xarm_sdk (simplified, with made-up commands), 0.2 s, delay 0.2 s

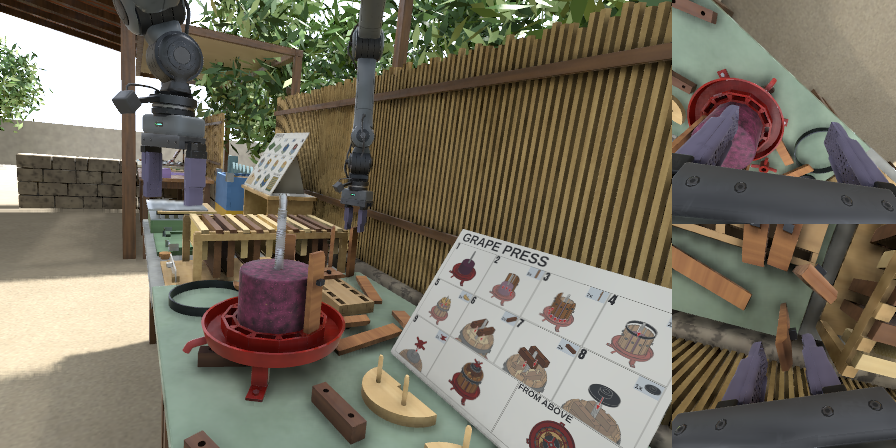R -22 -517 169, -1 0 -100, 72 -70 -1, 40. L 400 40 310, 0 0 -100, 78 -63 0, 94. Base. Camera 228 695 396, -15 -97 -18, -99 14 9
right.set_servo_cartesian([-21.9, -517.1, 169.4, -179.4, 0.2, 45.9])
right.set_gripper_position(360)
left.set_servo_cartesian([400.0, 40.0, 310.1, -180.0, -0.2, 50.8])
left.set_gripper_position(850)
base.move(0.0, 0.0, 0.0)

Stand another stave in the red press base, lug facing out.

right.set_servo_cartesian([-21.9, -517.1, 165.4, -179.5, 0.2, 45.9])
left.set_servo_cartesian([400.0, 39.7, 310.0, -180.0, -0.2, 50.8])
